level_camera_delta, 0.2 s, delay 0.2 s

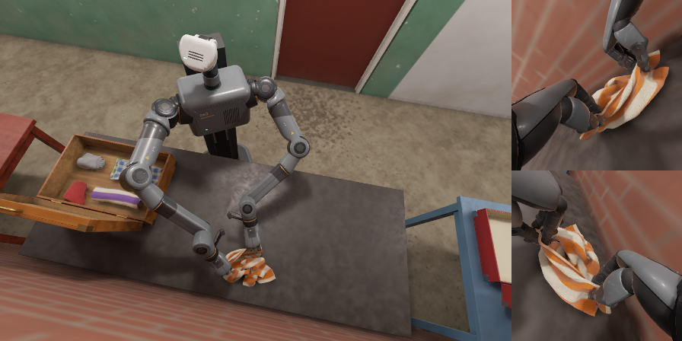R -104 1183 33, 1 100 -1, 63 -1 -78, 2, tips 16 34 124, 24 52 125, 6 52 126, -13 48 121. L 15 1180 106, 13 94 -32, -14 34 93, 0, tips 16 -39 124, 24 -51 125, 6 -52 126, -13 -48 121. Base. Camera 1999, 2 92 39, 100 -3 0

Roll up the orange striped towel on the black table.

R496481502499494499498t507545475i498473486m500484491r500500500 L501469499501502494500t508457475i498527486m500515492r500500500 B500500500
